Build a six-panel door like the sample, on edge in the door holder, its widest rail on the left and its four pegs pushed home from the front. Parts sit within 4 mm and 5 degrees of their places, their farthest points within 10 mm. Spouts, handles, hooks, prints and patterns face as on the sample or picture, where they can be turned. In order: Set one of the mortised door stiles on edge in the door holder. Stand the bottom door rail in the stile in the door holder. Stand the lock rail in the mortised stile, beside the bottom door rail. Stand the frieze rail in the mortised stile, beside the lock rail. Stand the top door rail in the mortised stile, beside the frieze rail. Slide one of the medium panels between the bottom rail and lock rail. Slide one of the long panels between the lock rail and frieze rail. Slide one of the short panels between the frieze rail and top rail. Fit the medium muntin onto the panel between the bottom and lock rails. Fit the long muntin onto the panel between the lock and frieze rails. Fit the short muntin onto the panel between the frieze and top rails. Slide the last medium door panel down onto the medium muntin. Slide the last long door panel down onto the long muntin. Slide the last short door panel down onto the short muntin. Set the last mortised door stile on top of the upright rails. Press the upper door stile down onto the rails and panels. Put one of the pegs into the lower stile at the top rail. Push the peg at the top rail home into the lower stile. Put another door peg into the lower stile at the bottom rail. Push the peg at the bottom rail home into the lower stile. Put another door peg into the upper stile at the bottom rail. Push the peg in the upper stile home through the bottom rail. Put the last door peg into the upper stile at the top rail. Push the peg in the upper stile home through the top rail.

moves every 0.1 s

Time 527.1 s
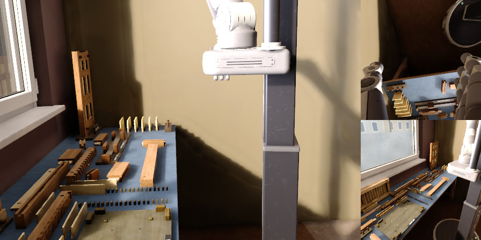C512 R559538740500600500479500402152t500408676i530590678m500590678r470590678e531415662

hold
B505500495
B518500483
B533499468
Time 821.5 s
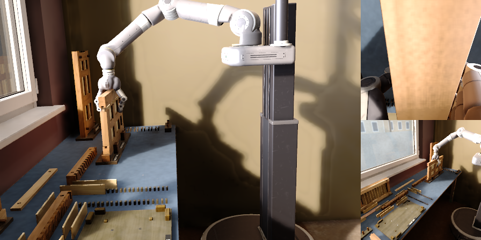C512 R411574706500600500400500498060t500458676i530540678m500540678r470540678e492450718

R501510501
R501510500
R501513500
R500509500
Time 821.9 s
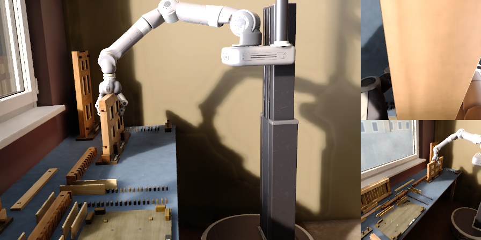C512 R411579706500600500400500498060t500458676i530540678m500540678r470540678e492453718

R500508500
R501509500
R501512500
R502515500
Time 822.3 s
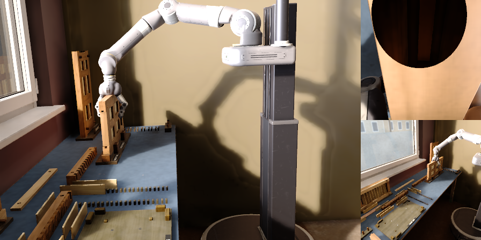C512 R411580706499600500400499498060t500458676i530540678m500540678r470540678e491454718

R503517500
R503518500
hold
hold
R502512500
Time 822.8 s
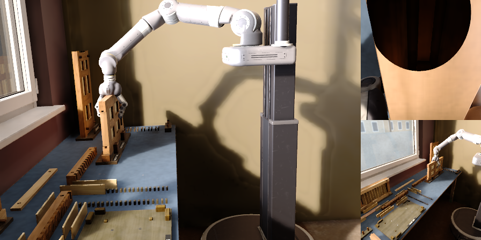C512 R411580706498600500400498498060t500458676i530540678m500540678r470540678e491454718

R502506500
R501499500
R501493499
R500491494
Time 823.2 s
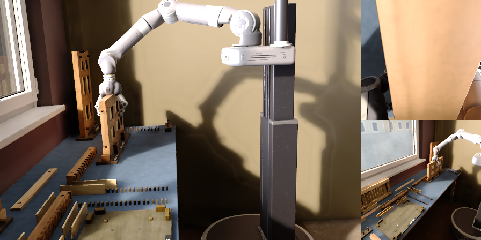C512 R411579706500600500400500498060t500458676i530540678m500540678r470540678e492453718

R499491486
R499495474
R500499464
R500501459e494499484
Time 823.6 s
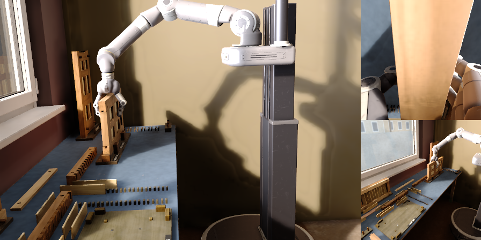C512 R411577695500600500400500498060t500458676i530540678m500540678r470540678e490450712

R499500458
R500501459
R500501458
R500501459
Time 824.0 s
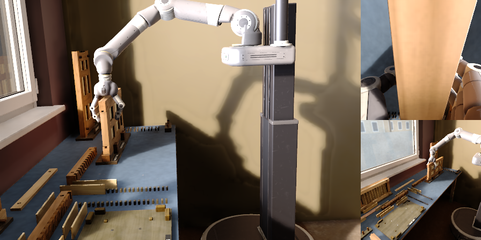C512 R412577676500600500400500498060t500458676i530540678m500540678r470540678e488450703

R500501463
R500504474
R500507484
R500509493
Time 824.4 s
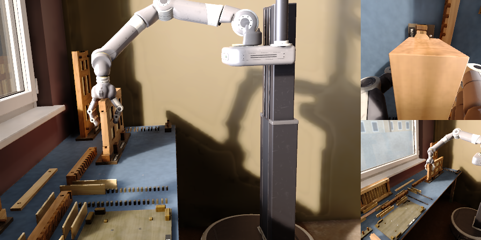C512 R412579664500600501400500498060t500458676i530540678m500540678r470540678e486451696

R501509498
R501509501
R502512501
R502515501
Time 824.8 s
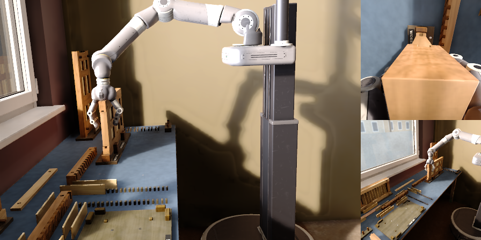C512 R412580663499600500400499498060t500458676i530540678m500540678r470540678e485453695

R502517501
R503518501
hold
hold
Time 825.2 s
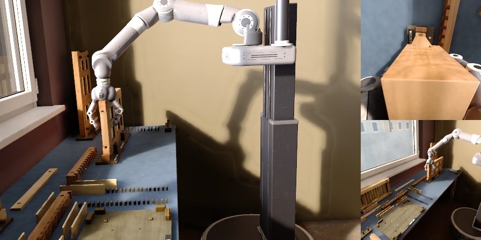C512 R412580663498600500400498498060t500458676i530540678m500540678r470540678e485453695

R503512501
R502507501
R501501501
R501494501e502497506
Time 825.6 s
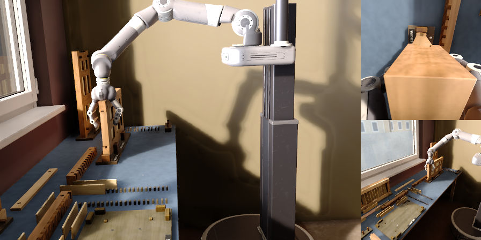C512 R412579663500600500400500498060t500458676i530540678m500540678r470540678e485452695

R500487501e503493506
R499481501e503488502
R499474500
R500468500
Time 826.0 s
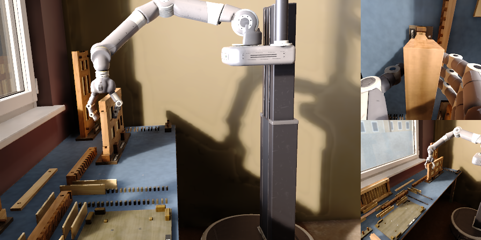C512 R412570663499600500400499498060t500458676i530540678m500540678r470540678e487447697

R500460500
R501456500
R500458500
R500465500
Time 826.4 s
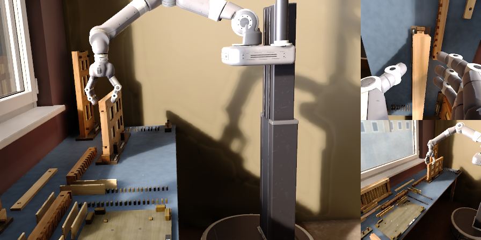C512 R412551663499600500400499498060t500458676i530540678m500540678r470540678e491435697

R500475500
R500484500
R500492500
hold
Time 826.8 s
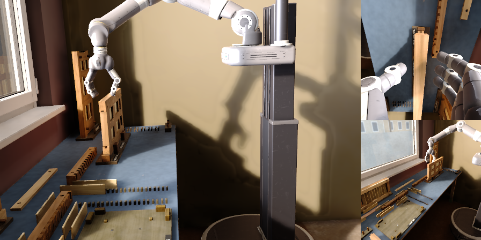C512 R412545663499600500400499498060t500458676i530540678m500540678r470540678e494430697

hold
hold
Rt500499500i500501500m500501500r500501500
Rt500492503i500513502m500508502r500512502
Rt500476505i500536501m500524504r500536502
